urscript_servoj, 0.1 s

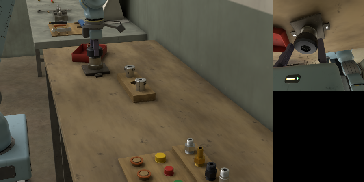R joints -12 15 15 110 -23 66 -167, 449 174 81, 0 -1 -100, -3 -100 1, 72. Torso joints 385. Camera 202 -1179 489, 26 89 -38, 96 -28 -1
servoj([-0.2053, 0.2533, 0.2637, 1.9142, -0.4038, 1.1560, -2.9175])
rq_move(0)
set_torso([0.385])

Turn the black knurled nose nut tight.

servoj([-0.1910, 0.2612, 0.2790, 1.9041, -0.4118, 1.1596, -3.0112])
